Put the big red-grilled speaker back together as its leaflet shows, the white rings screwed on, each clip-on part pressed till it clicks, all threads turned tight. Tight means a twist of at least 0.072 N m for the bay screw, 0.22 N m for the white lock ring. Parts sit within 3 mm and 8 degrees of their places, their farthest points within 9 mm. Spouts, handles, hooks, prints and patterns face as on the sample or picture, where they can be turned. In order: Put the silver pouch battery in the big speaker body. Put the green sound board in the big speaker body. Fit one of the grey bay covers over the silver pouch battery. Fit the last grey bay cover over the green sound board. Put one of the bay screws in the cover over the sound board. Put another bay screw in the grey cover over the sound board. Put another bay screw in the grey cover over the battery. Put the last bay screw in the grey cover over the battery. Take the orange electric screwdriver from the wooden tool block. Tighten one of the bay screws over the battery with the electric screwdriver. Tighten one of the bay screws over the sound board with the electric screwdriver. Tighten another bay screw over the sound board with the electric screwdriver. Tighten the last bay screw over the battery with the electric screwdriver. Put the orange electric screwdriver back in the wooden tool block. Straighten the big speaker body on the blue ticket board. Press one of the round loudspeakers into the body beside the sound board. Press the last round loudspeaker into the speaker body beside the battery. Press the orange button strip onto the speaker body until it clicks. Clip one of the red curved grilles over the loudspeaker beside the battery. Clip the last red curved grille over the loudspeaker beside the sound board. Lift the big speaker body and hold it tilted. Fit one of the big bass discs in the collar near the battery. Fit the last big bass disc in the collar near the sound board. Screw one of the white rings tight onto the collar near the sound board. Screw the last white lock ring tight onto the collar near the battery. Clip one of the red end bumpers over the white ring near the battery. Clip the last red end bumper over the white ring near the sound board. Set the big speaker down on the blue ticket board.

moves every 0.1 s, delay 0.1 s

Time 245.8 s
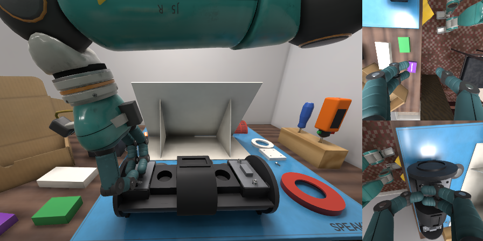C519 R481539297520597513500487599000t500493629i512506630m488505630e544477296 L427523282500600500500500400053t500536646i512465646m488466647e372457231 E491519

hold
hold
R500500499498503503500m500501500
R500499498497506507500t500496501i500504501m500504501
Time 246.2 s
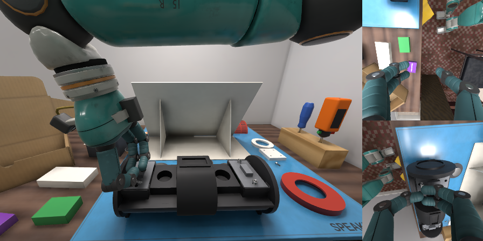C519 R481539297519597512501487599000t500493629i512505630m488505630e544476297 L427523282500600500500500400053t500536646i512465646m488466647e372457231 E491519

R501498498496509510500t500492501i500508501m500509501
R501497497494511511500t500491501i500509501m500509501
R500498497494510510500t500494500i500507500
R500499498496511508500e515511500
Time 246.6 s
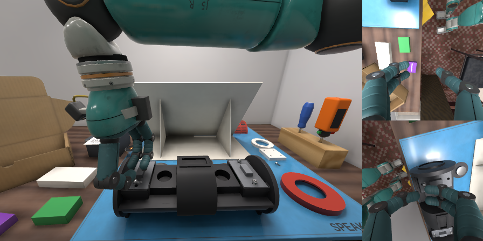C519 R481538296504600502518497598012t500484630i512514631m488514631e554480298 L427523282500600500500500400053t500536646i512465646m488466647e372457231 E491519

R500499499498527504500
R500500499499544501500
R499500500500552500500
R500500500501554500500
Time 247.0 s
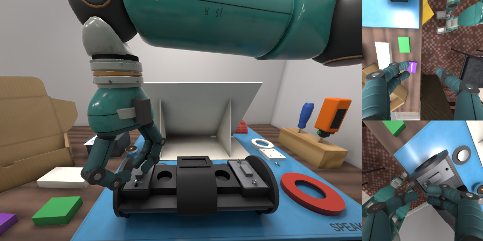C519 R481537296500600500569500573014t500483629i512515630m488515631e556483297 L427523282500600500500500400053t500536646i512465646m488466647e372457231 E491519

R500500500501554499500
R500500500500554499500
R500500500500554500500e499510499
R500501500500554500500
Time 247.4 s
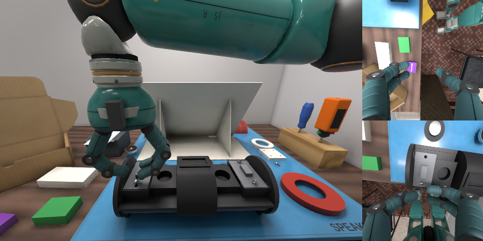C519 R481537296500600500600500499014t500483629i512515630m488515631e556486297 L427523282500600500500500400053t500536646i512465646m488466647e372457231 E491519

R500500500500553499500
R500499500501553499500
R500500500501554500500
R500500500500554500500e501497500
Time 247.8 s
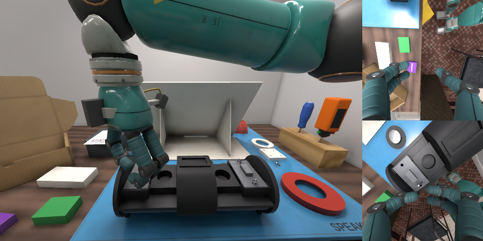C519 R481537296500600500568500427014t500483629i512515630m488515631e555489297 L427523282500600500500500400053t500536646i512465646m488466647e372457231 E491519

R500500500500554499500
R500500500500551499500
R498503499500536500500
R497504499500520500500
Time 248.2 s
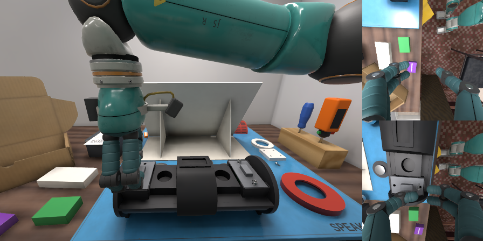C519 R481538295500600500504500400014t500483629i512515630m488515631e555489296 L427523282500600500500500400053t500536646i512465646m488466647e372458231 E491519

R496507497500515500500
R495508496500516500500
R495507497500514500500
R496505499500511500500
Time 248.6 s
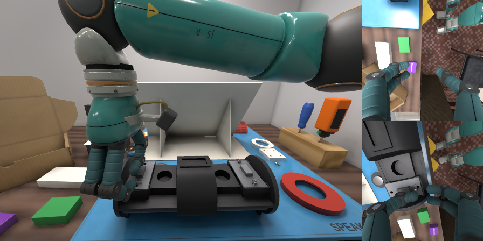C519 R479541294500600500481500402014t500483629i512515630m488515631e553491295 L427523282500600500500500400053t500536646i512465646m488466647e372457231 E491519

R498503499500506500500
hold
R500500500
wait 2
R501501500
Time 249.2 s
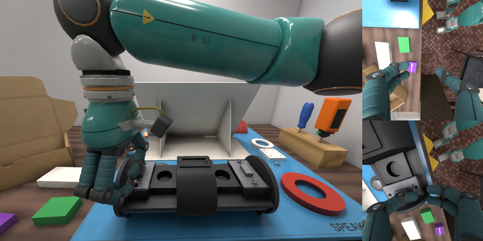C519 R478542294500600500476499403014t500483629i512515630m488515631e553492295 L427523282500600500500500400053t500536646i512465646m488466647e372457231 E491519

R503502499
R502502499
R501502500
R500502500
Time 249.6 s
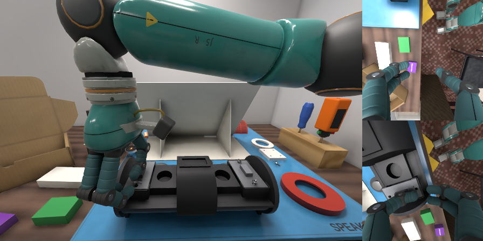C519 R479542294500600500476500403014t500483629i512515630m488515631e553493295 L427523282500600500500500400053t500536646i512465646m488466647e372457231 E491519

hold
hold
R500501499
hold
hold
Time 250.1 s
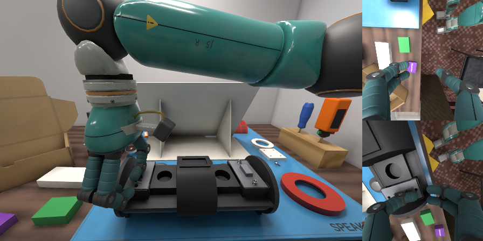C519 R479543294500600500476499403014t500483629i512515630m488515631e554493295 L427523282500600500500500400053t500536646i512465646m488466647e372457231 E491519

hold
hold
R500501500
R500502500
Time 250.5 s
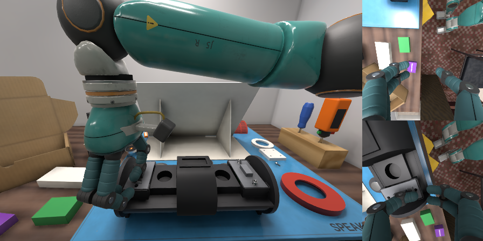C519 R479543294500600500476500403014t500483629i512515630m488515631e554493295 L427523282500600500500500400053t500536646i512465646m488466647e372457231 E491519

hold
hold
Rt500500501
hold
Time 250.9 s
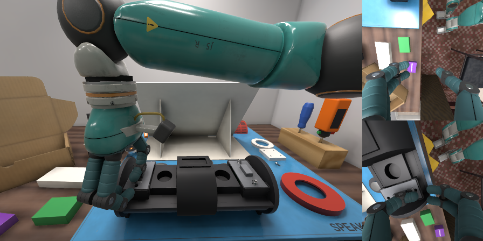C519 R479543294500600500476500403014t500484629i512515630m488515631e554493295 L427523282500600500500500400053t500536646i512465646m488466647e372457231 E491519

hold
hold
Rt500499501
hold
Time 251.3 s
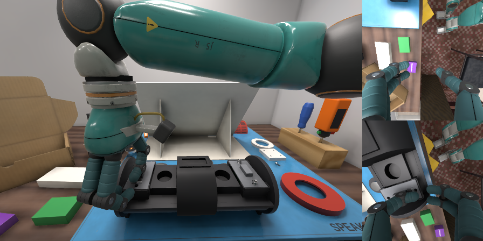C519 R479543294500600500476500403013t500485629i512515630m488515631e554493295 L427523282500600500500500400053t500536646i512465646m488466647e372457231 E491519

Rt500498501
R501501501t500498502
R502501501
R503501500
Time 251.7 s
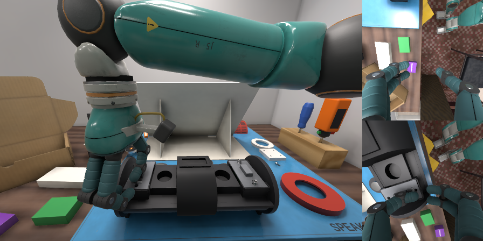C519 R479543294500600500476500403014t500484629i512515630m488515631e554493295 L427523282500600500500500400053t500536646i512465646m488466647e372458231 E491519

R503501500
R503501500t500498502
R503501500
hold
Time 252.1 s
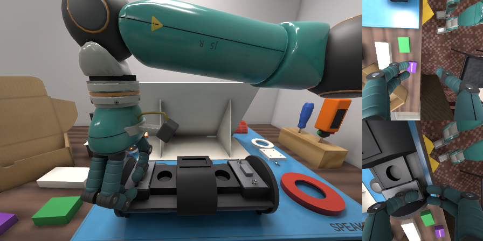C519 R480543294499600500476500403014t500484630i512515630m488515631e555493295 L427523282500600500500500400053t500536646i512465646m488466647e372457231 E491519

hold
hold
hold
R501499500
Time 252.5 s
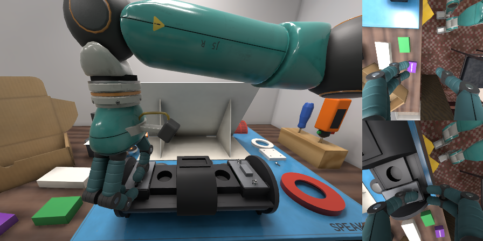C519 R480543294500600500476500403014t500483630i512515630m488515631e555493295 L427523282500600500500500400053t500536646i512465646m488466647e372457231 E491519

R500498501501500500500t500499501
R499498501503498500500t500499500
R497499500505496499500t500500499
R496501500507494499500t500501499
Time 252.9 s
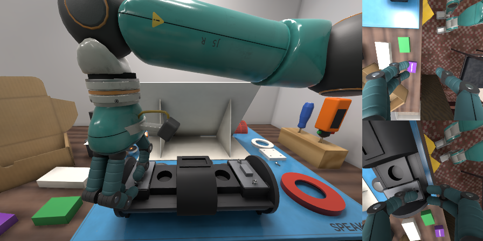C519 R480542294500600504479504402015t500482630i512515630m488515631e554492295 L427523282500600500500500400053t500536646i512465646m488466647e372457231 E491519

R495502501509492499500
R494502501510492499500
R495502501510493499500
R496503500506495500500
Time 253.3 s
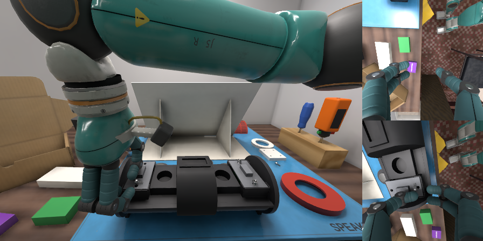C519 R478543295501598518491518402015t500483630i512515630m488515631e551490296 L427523282500600500500500400053t500536646i512465646m488466647e372457231 E491519

R498504500502498500500
R500504500
hold
hold
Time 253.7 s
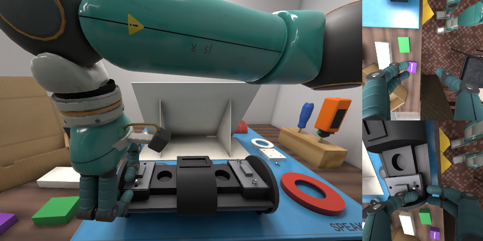C519 R477544294500598520492520402015t500483630i512515630m488515631e551490295 L427523282500600500500500400053t500536646i512465646m488466647e372457231 E491519

hold
R501500501
R502500501
R503501501
R504501501m500499499
R504501500
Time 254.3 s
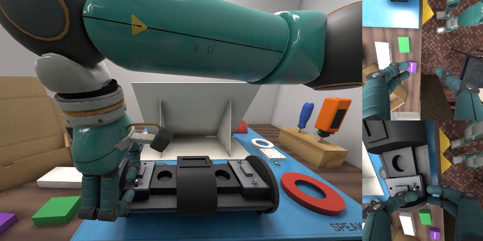C519 R478544295500598520492520402015t500483630i512515630m488516631e552491296 L427523282500600500500500400053t500536646i512465646m488466647e372457231 E491519

R503501500
R501501500
hold
hold
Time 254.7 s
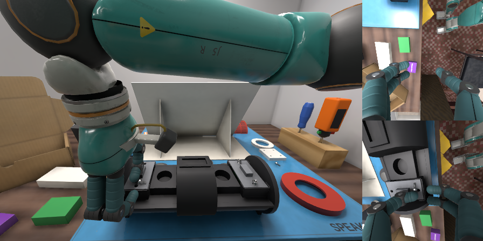C519 R479545295500598520492520402015t500483630i512515630m488515630e553491296 L427523282500600500500500400053t500536646i512465646m488466647e372457231 E491519

R501501499
R502501498
R503500498
R503500498
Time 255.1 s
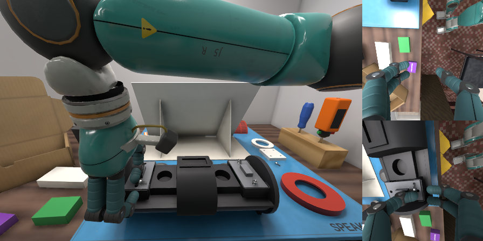C519 R480545294500598520492520402015t500483630i512515630m488515630e553491296 L427523282500600500500500400053t500536646i512465646m488466647e372457231 E491519

hold
hold
hold
hold
